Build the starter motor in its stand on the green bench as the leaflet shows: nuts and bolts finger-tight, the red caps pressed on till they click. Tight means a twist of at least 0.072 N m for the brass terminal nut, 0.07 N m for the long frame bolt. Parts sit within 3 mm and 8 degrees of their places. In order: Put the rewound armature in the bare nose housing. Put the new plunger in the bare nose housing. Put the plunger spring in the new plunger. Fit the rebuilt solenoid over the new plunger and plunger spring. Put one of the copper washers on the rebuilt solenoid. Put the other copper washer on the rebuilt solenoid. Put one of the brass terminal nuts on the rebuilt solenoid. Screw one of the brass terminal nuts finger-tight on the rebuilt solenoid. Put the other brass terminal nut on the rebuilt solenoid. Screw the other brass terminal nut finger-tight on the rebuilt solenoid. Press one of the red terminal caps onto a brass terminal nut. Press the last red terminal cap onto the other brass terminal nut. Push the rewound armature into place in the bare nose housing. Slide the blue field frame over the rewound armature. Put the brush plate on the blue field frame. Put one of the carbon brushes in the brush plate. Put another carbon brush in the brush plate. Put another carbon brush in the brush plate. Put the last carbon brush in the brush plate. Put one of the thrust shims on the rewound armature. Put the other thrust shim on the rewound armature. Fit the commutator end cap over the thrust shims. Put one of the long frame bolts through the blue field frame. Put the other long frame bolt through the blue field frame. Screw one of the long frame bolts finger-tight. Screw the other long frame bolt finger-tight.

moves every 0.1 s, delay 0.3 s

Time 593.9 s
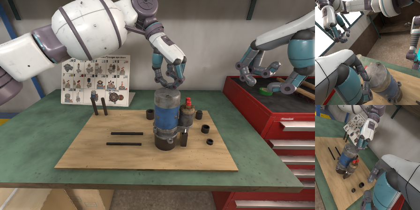C531 R559535326500600500449500586012t524536634i526581636m509554593e660505233 L506549360500600500418500557000t524455633i527431636m509444578e399528320

L499500500500457500500i500499500e465483479
L499499499501456499500t500503500i499497500
L499499499501456499500t500505500i499495500e471474477
L499500499501456498500t500503500i499495500m500501503
L499499500501457499500t500501500m500502508e485468481
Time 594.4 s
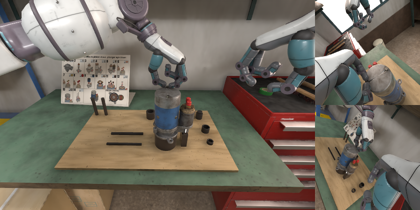C531 R559535326500600500449500586012t524536634i526581636m509554593e660505233 L506550360498600499400498496001t524457633i527429636m509444578e384521312

L499499500501458499500t500499500i500499500m500502509
L499499499501458499500m500501509e501466488
L499500499501457499500m500500507
L499499499501456500500e517465496
L500499499501455501500
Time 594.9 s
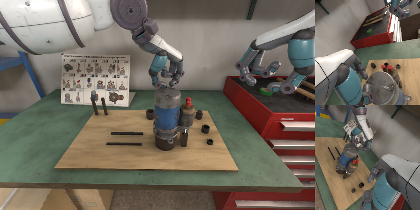C531 R559535326500600500449500586012t524536634i526581636m509554593e660505233 L505550360499600498429498430004t524460633i526424636m509446588e379506304

L500499499501456501500e530484511
L501500499502469501500
L500501501m500500501
L499499501501496501500
hold
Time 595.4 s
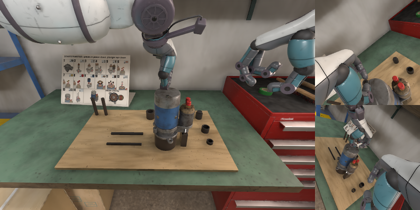C531 R559535326500600500449500586012t524536634i526581636m509554593e660505233 L505550359500600499492499400004t524459633i526424636m509446592e389496306

hold
L500501500500501500500t500499500i500501500
L500501501500503500500t500496500i500505500
L500500501500507500500t500495500
L500500500500511500500i501505500
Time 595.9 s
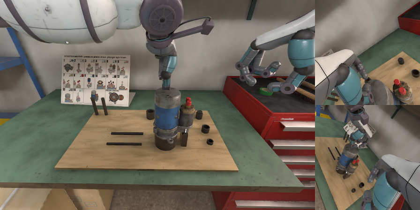C531 R559535326500600500449500586012t524536634i526581636m509554593e660505233 L505549360500600500495500400004t524459633i527424636m509446593e390495306

L500500500500518500500t500497500i501506500
L500500501500526500500t500502500
L500500501500534500500t500501500i500501499e478522496
L500501501499540499500t501497498i501503497m500500498
L500502500499542499500m500500496
